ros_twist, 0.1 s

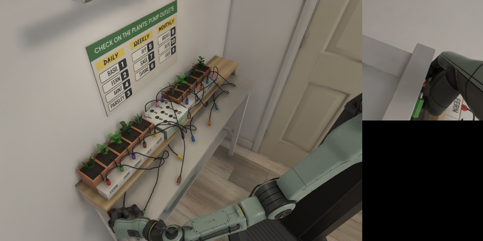R 704 -385 9, -15 -93 -34, 99 -16 1, 4, tips 22 38 129, 24 70 131, 8 52 90, -14 48 80. Base. Camera 733 48 884, -39 -57 -72, -83 56 0

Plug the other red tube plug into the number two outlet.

twist: {linear: {x: 0.000, y: 0.000, z: 0.000}, angular: {x: 0.00, y: 0.00, z: 0.00}}
gripper: {position: 0.000}
thumb: {thumb_x: 0.010, thumb_y: 0.078, thumb_z: -0.031}
index: {index_x: 0.020, index_y: -0.062, index_z: -0.031}
middle: {middle_x: 0.000, middle_y: -0.010, middle_z: -0.010}
ring: {ring_x: 0.000, ring_y: 0.000, ring_z: -0.020}
cmd_vel: {linear: {x: 0.000, y: 0.000}, angular: {z: 0.00}}
